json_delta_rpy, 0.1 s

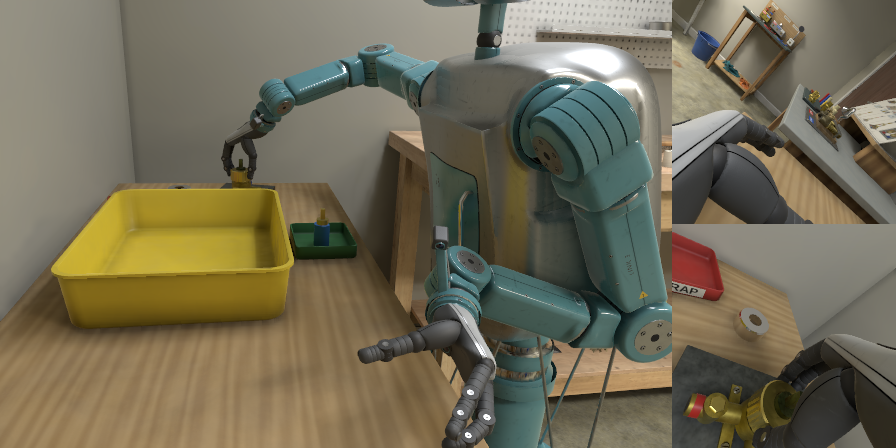R 514 -526 72, 0 0 -100, 76 -65 0, 45, tips 16 16 124, 22 76 125, 4 76 125. L 363 399 78, 88 46 -13, 47 -87 17, 96, tips 15 12 123, 21 -106 124, 4 -106 125. Base. Camera 522 797 390, -19 -93 -33, -98 18 4

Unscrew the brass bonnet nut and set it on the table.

{"right": {"position": {"x": -0.3, "y": 0.1, "z": 0.0}, "rotation": {"roll": 0.0, "pitch": 0.0, "yaw": 8.2}, "grip": 0.31}}
